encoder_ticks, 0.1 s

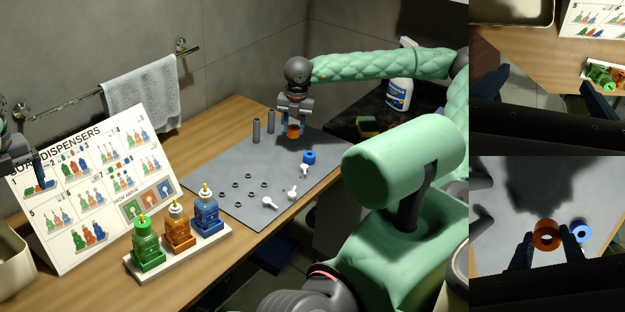R joints 119 59 -112 118 -76 87 -72, 666 -303 918, 1 -1 -100, -80 -60 0, 40. L joints 137 76 -106 105 -71 115 -149, 598 557 1137, 0 0 -100, 0 -100 0, 110. Torso joints 460. Camera -268 643 1776, 64 -48 -59, -61 -80 -1
3407,2725,776,3387,1183,3036,1231,40,3608,2911,838,3238,1240,3360,357,110,460

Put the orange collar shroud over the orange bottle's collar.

3411,2674,798,3408,1208,3030,1255,33,3609,2911,838,3238,1240,3360,358,110,460
